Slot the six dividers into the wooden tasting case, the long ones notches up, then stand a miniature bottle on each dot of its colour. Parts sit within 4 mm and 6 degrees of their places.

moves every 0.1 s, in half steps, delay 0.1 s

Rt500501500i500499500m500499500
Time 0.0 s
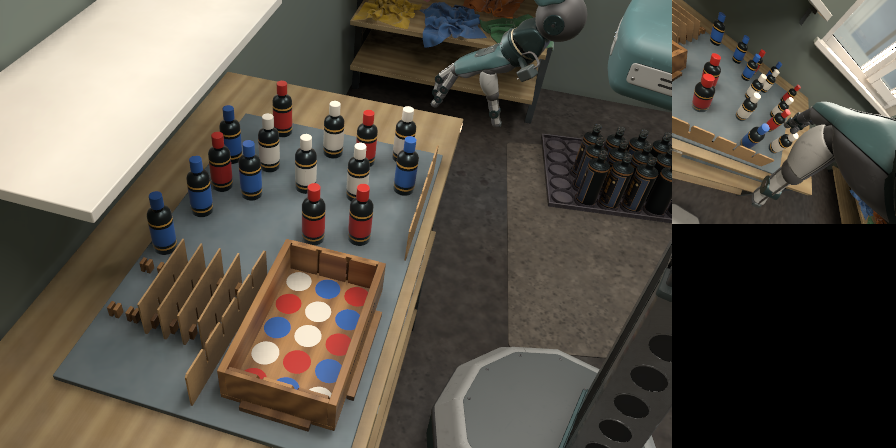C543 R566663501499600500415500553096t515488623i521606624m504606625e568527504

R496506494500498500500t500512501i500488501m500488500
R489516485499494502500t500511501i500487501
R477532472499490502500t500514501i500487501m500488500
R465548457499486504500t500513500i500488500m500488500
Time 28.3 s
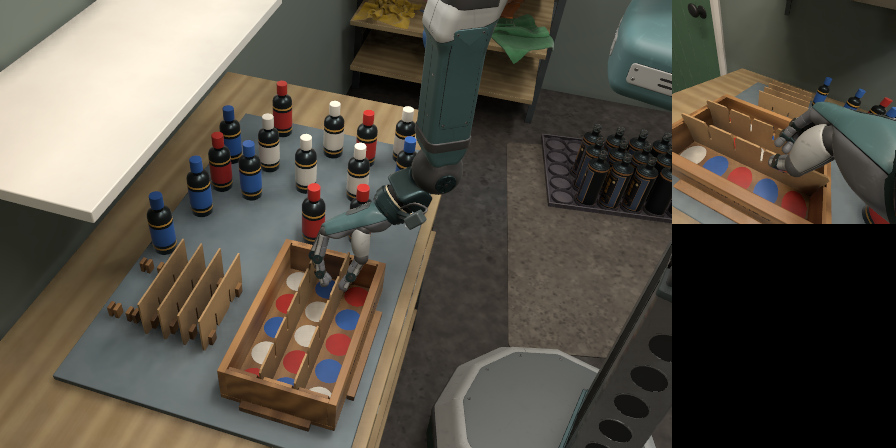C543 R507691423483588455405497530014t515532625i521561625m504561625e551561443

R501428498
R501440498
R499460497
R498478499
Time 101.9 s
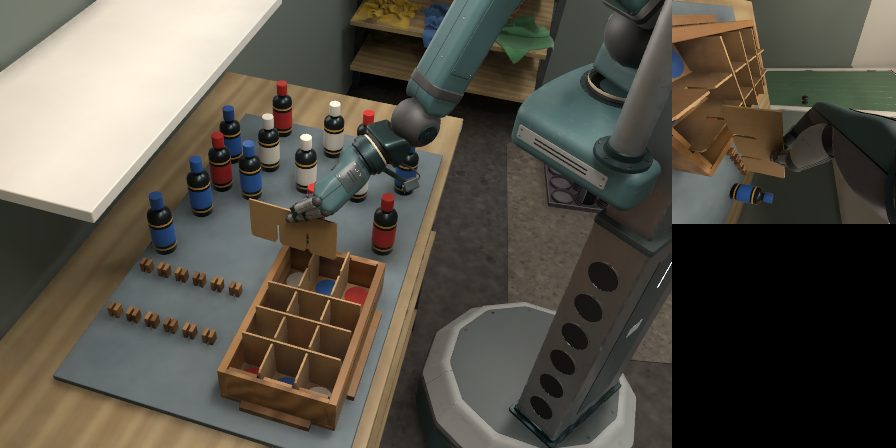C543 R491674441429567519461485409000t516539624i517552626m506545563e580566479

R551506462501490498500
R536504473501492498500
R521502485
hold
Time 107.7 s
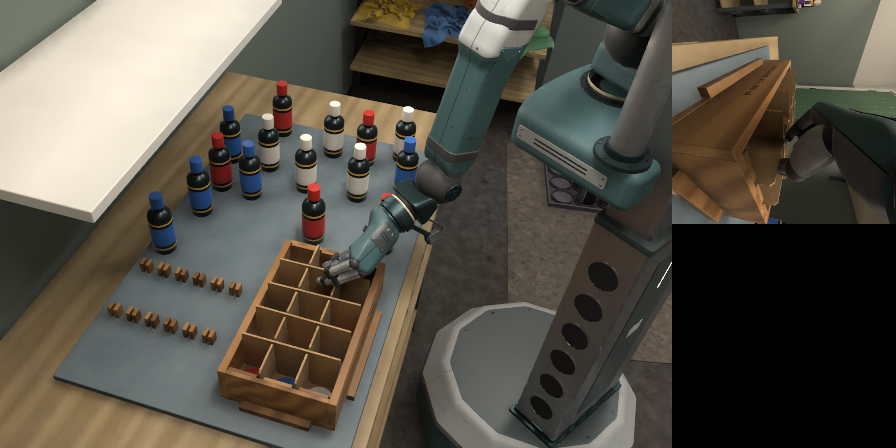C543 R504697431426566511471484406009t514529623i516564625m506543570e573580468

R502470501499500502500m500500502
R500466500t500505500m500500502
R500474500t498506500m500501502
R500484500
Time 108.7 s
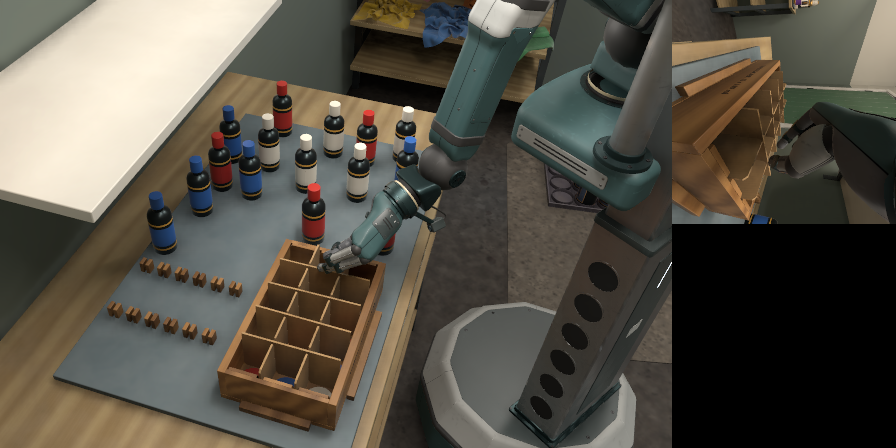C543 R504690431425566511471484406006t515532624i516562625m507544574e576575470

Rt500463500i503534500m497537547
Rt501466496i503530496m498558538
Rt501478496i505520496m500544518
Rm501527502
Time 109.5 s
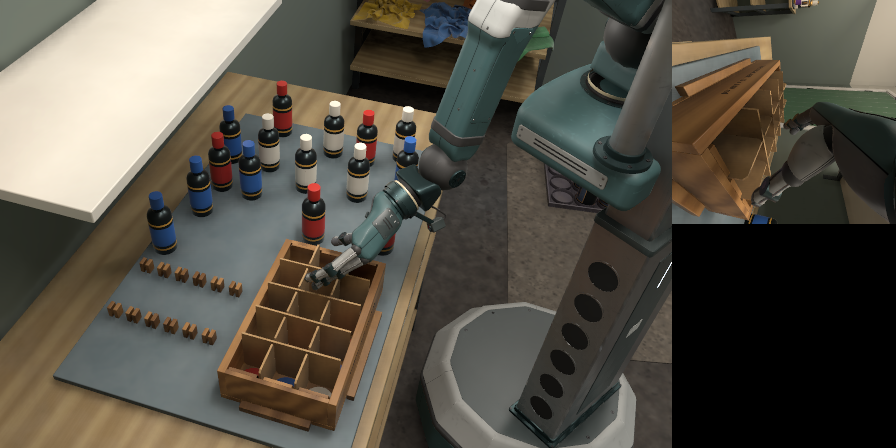C543 R504690431425566511471484406096t515488623i521603625m504605625e576575470

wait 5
R498496506499502497500t500514502i500491501m500491500
R498494512495506492500t500517501i500489500m500488500
R497492520491512486500t500515501m500488500
R494490526486516482500t500510500i501496498m500488500
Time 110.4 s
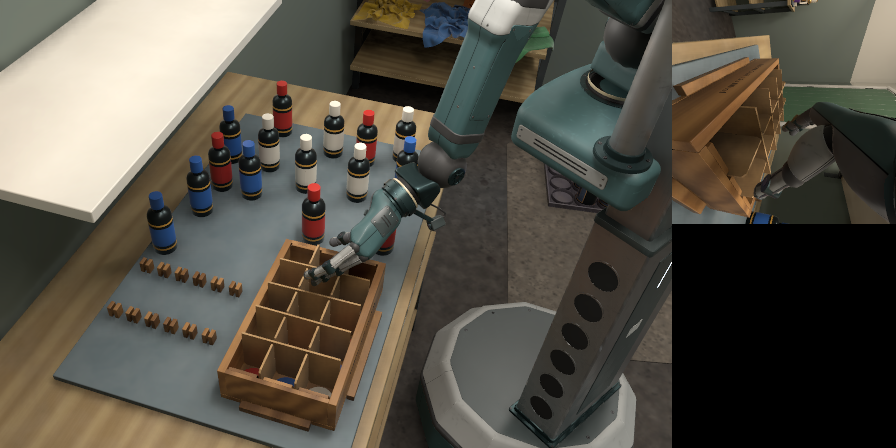C543 R504689432427568512469483406084t515498625i521595627m504599625e576574471

R492488531483520478500t500513500i501493499m500488500
R491486533483522478500t500513500i500488500m500488500
R491488535481524478500t500511500i500488500m500488500
R491488535481524478500t500509500i500488500m500488500
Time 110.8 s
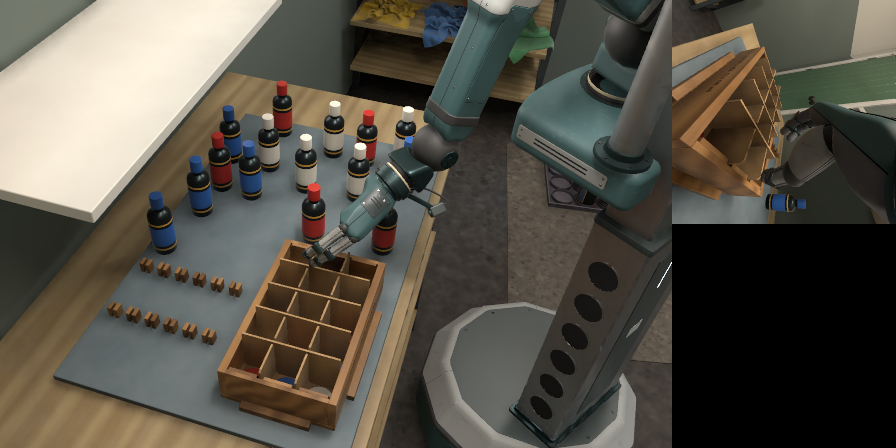C543 R503688437438577513456479413061t515511625i521588625m504586625e578570475

R491488535483524478500t500499500i500495500m500495500
R491486535483524478500t500505499i500495499m500498499
R493488536483526478500t500503500i500495500m500496500
R491488535482526480500m500495500
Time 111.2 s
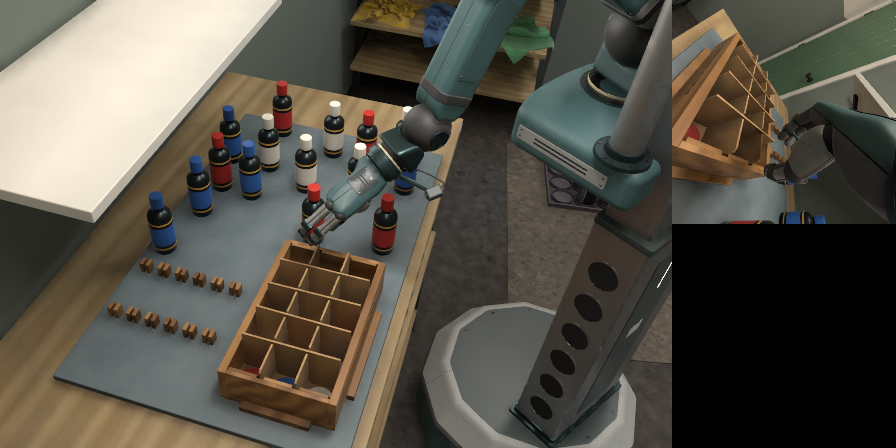C543 R502685445455589511436476427041t515519625i521575625m504575625e579566480

R491488535482526480500t500499500i500499500m500499500
R491488535481526482500t500510498i500494499m500497499
R490488537483528483500t500501500i500499500m499500500
R493490536483528483500t500508499i500495500m500497500
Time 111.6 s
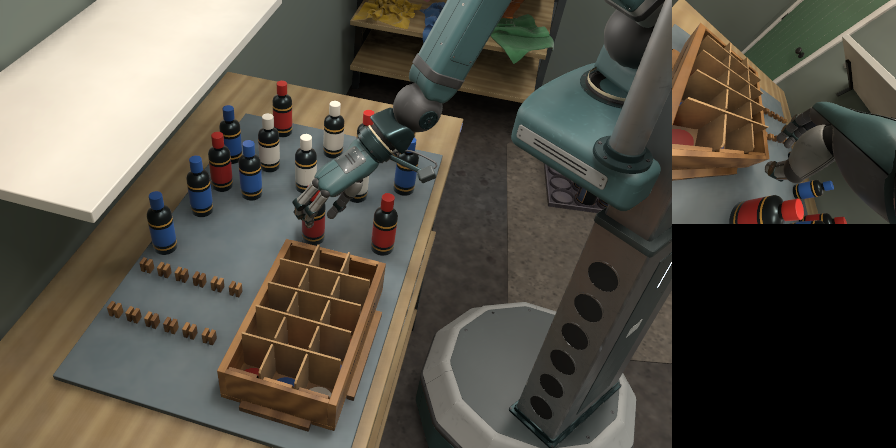C543 R501683451470595506420478444033t515523624i521571625m504572625e580563485

R493488536483528483500t500497501i500502501m500500501
R493488536483528483500i500501500
R490490537483528483500
R491490535483528483500
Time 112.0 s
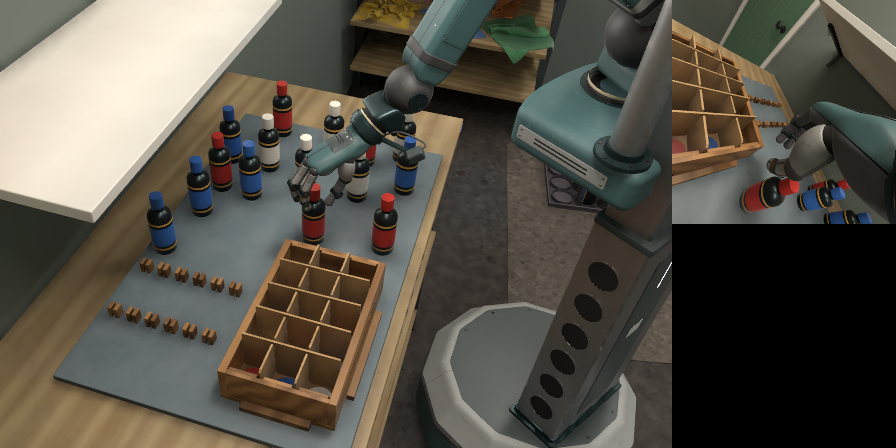C543 R500681458482598498408483464029t515526624i521569625m504570626e581561489

R493490536485530483500
R494490536484530485500
R493490536484530485500
R493490534486528486500
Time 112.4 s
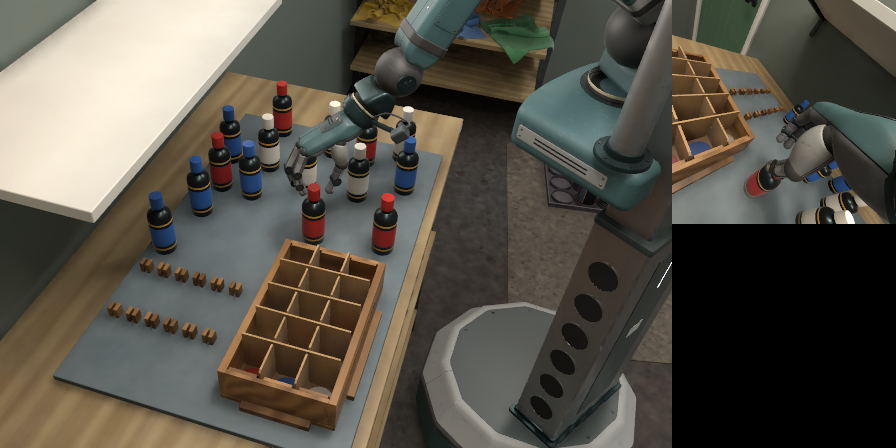C543 R499679465493599488401491487031t515524625i521570625m504570626e582560492

R495492530487524489500
R496496522490518492500
R497502514495510496500
R500508506
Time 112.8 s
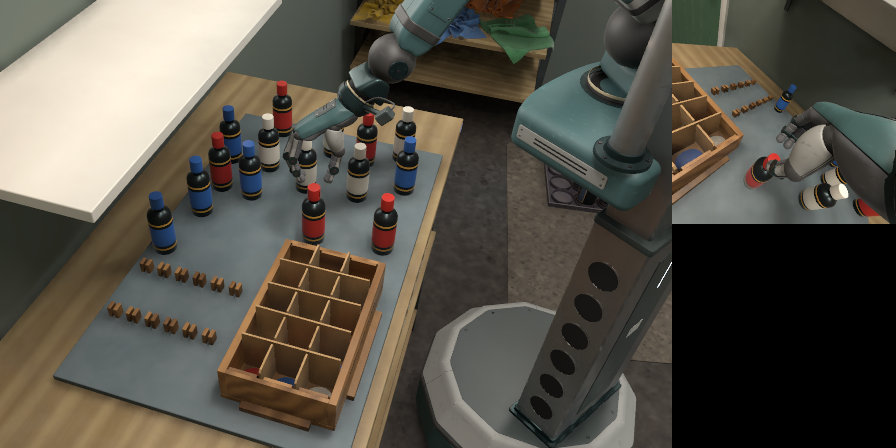C543 R498678470498598480400499503031t515524625i521570625m504570626e582559495

R499508502
R500504500500500500500
hold
hold
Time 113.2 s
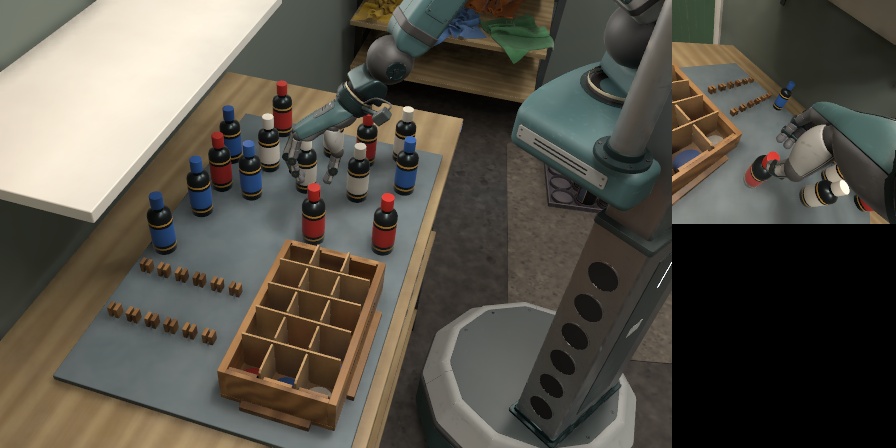C543 R498679471499598479400500506031t515524625i521570625m504570626e581560495

hold
R499508502
R499518502t500506500i500496501m500494500
R499528502
R500530500i500495500m500494500
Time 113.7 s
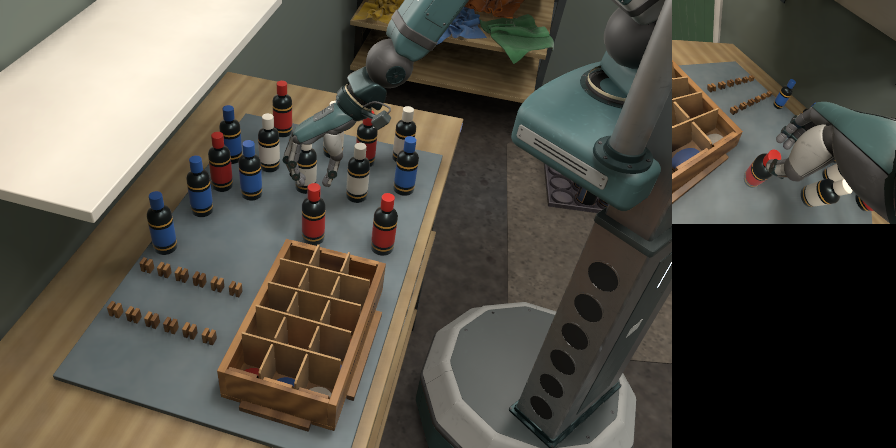C543 R498681471499598479400500506029t515525625i521569625m504569626e580561495

R502528501t500505500i500493500m500494500
R502522501t500499500i500493500m500494500
R501514503i500493500m500494500
R500506500t500505499i500498499m500499499
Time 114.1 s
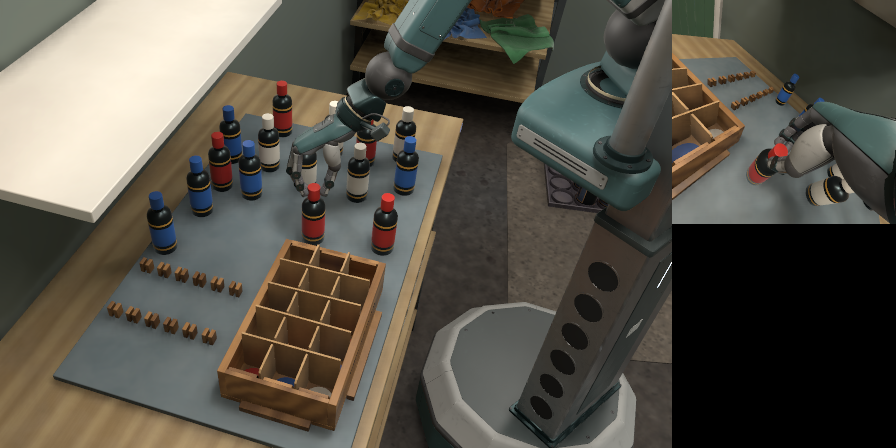C543 R498686471498598479400500506018t516529625i521563626m504562626e577563494

R500502500t500511498i499497498m500500499
Rt500513497
Ri499494498m500497499
Ri500493498
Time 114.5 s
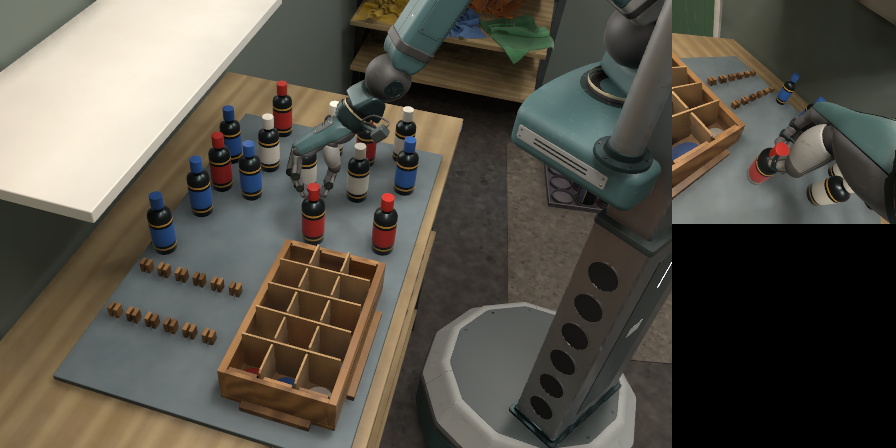C543 R498687471499598479400500506016t515531625i521563626m504562626e576564494

Rm500495498
hold
hold
R500484500
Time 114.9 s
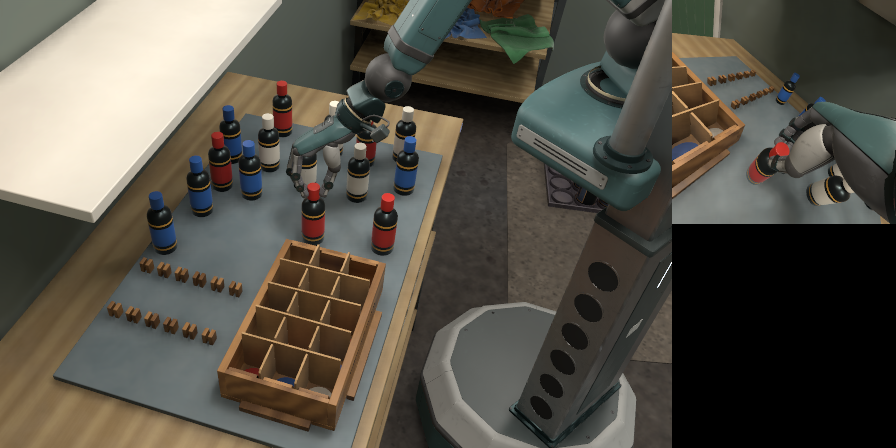C543 R498687471499598479400500506016t515531625i521562626m504562626e577564494

R500466500
R498438495
R496420483500498500500
R490414460500492500500
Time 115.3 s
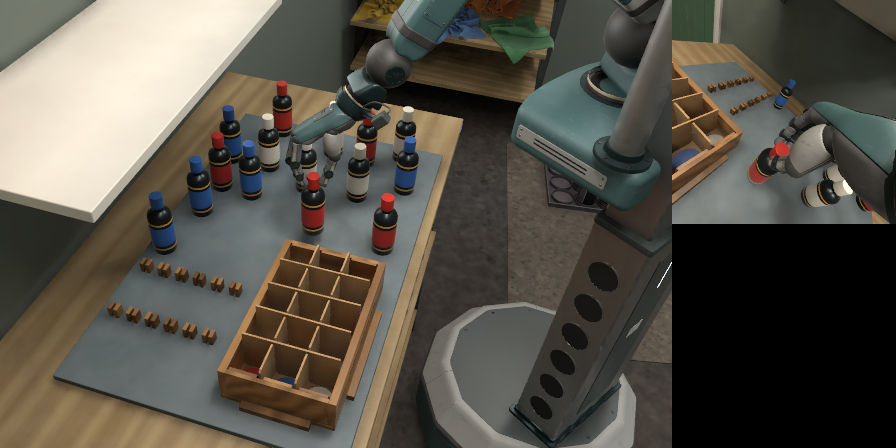C543 R497678470499598479400500506016t515531625i521562626m504562626e580560495

R485424439500488500500
R479440417500486500500
R475458404500484500500
R475472398500484500500
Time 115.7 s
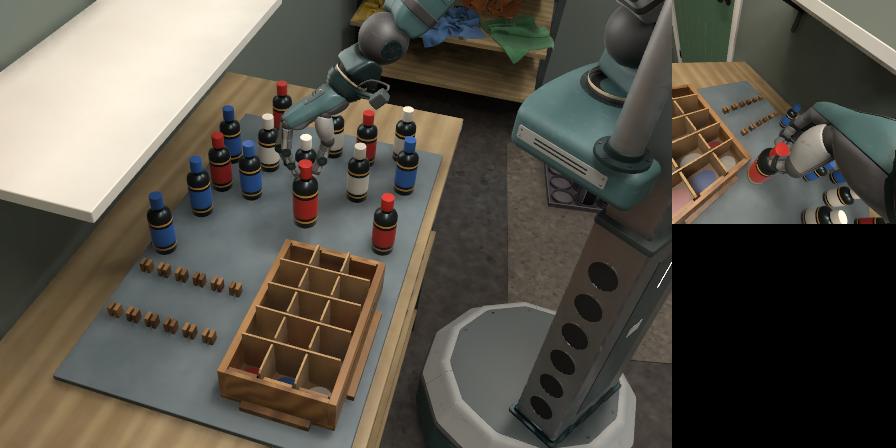C543 R494664457500598479400500497016t515531625i521562626m504562626e587556493

R475482394500484500500
R475490392500484500500
R475496392500484500500
R475498392499486502500
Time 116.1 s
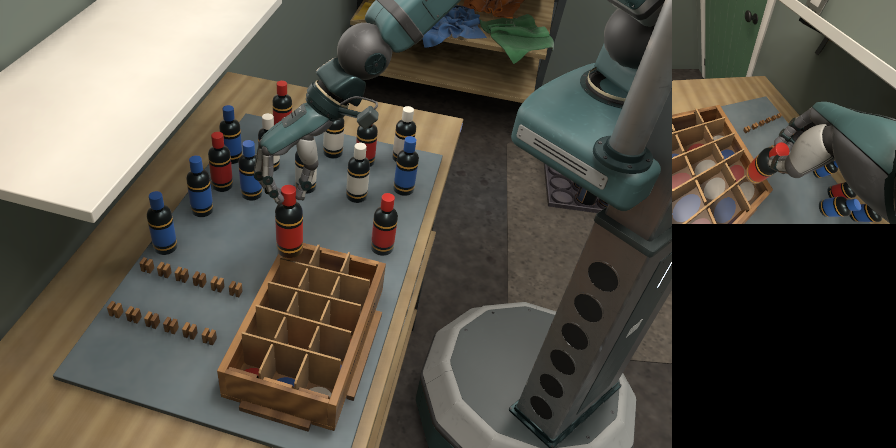C543 R488661435504598480401501485016t515531625i521562626m504562626e583561485

R475498392497486501500
R475498394497488501500
R475498394499488502500
R474498396499488502500
